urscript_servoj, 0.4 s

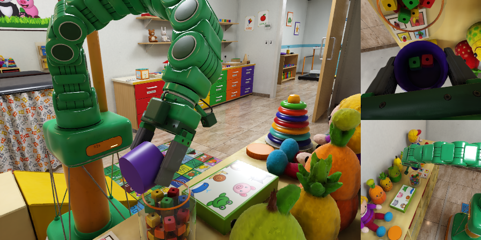R joints 26 11 -27 18 8 23 96, 700 -123 969, 0 -58 -81, 100 0 0, 76. Camera 990 -323 1174, -68 66 -32, 70 71 -2
servoj([0.4468, 0.1911, -0.4730, 0.3063, 0.1451, 0.3995, 1.6670])
rq_move(49)

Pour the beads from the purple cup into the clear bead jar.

servoj([0.4251, 0.2092, -0.5476, 0.2914, -0.0278, 0.4296, 1.8751])
rq_move(76)
